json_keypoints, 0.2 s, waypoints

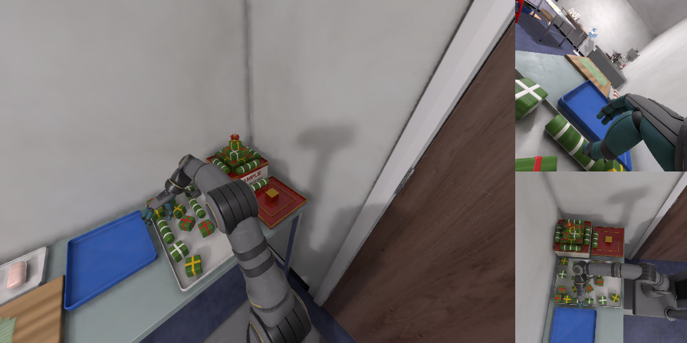R 509 121 73, -1 26 -97, -2 97 26, 43, tips 12 12 104, 18 67 105, 3 67 105. Base. Camera 7 103 560, 62 -51 -59, -64 -77 0
{"arm": {"points": [509.1, 89.7, 189.1, 509.0, 90.5, 65.1, 508.0, 151.0, 81.3], "thumb": [12.5, 11.8, 104.3], "index": [17.9, 67.1, 104.8], "middle": [3.1, 67.1, 105.4]}, "base": [0.0, 0.0, 0.000]}

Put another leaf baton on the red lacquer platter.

{"arm": {"points": [509.1, 88.7, 164.8, 509.0, 89.3, 40.7, 508.0, 150.3, 57.1], "thumb": [12.6, 11.0, 104.3], "index": [17.9, 67.2, 104.8], "middle": [3.2, 67.1, 105.3]}, "base": [0.1, -0.1, 0.000]}
